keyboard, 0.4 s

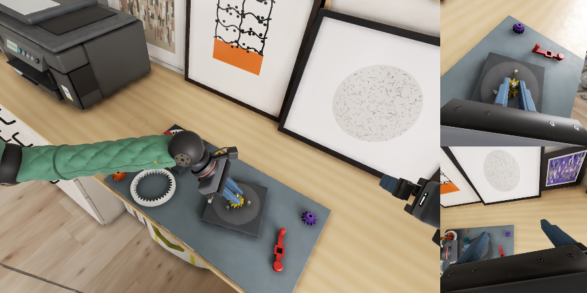R 322 327 205, 29 67 68, 90 6 -44, 110. L 64 621 389, 64 75 -16, -24 0 -97, 19. Camera 685, 2 73 68, 100 -3 0

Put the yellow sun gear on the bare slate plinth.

L> f1 z15
